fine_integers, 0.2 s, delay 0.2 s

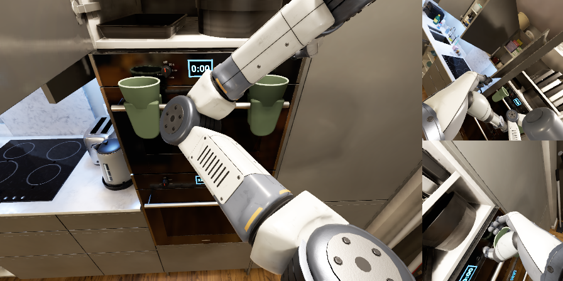R 323 -509 1626, 90 -23 -37, -32 -92 -22, 38, tips 15 20 124, 24 73 126, 6 73 125, -10 40 66, -21 39 60. L 240 118 1677, 21 -97 -11, -98 -21 2, 96, tips 15 12 123, 21 -106 124, 4 -106 125, -13 -107 122, -28 -104 102. Camera 99 -64 1707, 54 -59 -60, -74 -68 0
32313,-50912,162576,25248,-6282,17579,3784,1516,2008,12442,2380,7258,12566,597,7327,12540,-1014,3973,6618,-2113,3882,6002,24006,11754,167684,14593,-11512,12864,9600,1502,1196,12309,2112,-10563,12425,396,-10616,12531,-1257,-10692,12153,-2814,-10438,10222

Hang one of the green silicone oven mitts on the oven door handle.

30627,-54928,157280,26887,-8054,13512,3102,1464,2293,12435,2369,7060,12556,596,7084,12530,-1014,4073,6614,-2126,3888,5946,24003,11769,167703,14587,-11511,12861,9600,1502,1196,12309,2112,-10563,12425,396,-10616,12531,-1257,-10692,12153,-2814,-10438,10222
